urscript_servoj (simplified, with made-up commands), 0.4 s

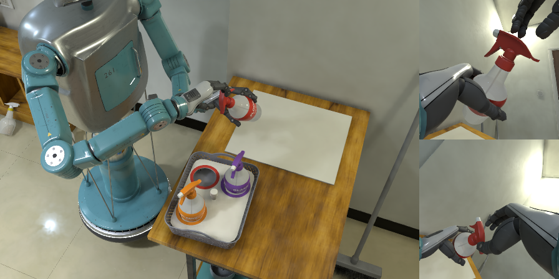R joints 72 40 -56 103 93 -31 -9, 537 -19 1199, 25 65 -71, 40 60 69, 44, tips 15 17 125, 22 76 126, 4 76 125. L joints 32 3 -49 94 -77 -71 121, 589 72 1095, 98 -7 -20, -19 -69 -70, 80, tips 15 1 126, 21 -100 126, 4 -89 127. Torso joints 352. Base. Camera 1012 -842 2151, -33 55 -77, 85 52 0
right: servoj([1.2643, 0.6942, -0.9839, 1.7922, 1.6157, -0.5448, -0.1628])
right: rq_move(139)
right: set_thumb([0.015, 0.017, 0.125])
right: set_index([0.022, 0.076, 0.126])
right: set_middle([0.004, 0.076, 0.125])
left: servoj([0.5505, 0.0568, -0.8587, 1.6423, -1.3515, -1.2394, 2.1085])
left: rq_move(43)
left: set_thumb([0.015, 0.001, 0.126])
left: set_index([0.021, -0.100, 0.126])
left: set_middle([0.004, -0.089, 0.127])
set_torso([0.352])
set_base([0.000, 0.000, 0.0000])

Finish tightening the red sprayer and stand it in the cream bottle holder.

right: servoj([1.2386, 0.5096, -0.7898, 1.4810, 2.0452, -1.0017, -1.1352])
right: rq_move(138)
right: set_thumb([0.015, 0.018, 0.125])
left: rq_move(83)
left: set_thumb([0.016, -0.018, 0.128])
left: set_index([0.020, -0.088, 0.128])
left: set_middle([0.004, -0.080, 0.126])
set_base([0.000, 0.000, 0.0002])
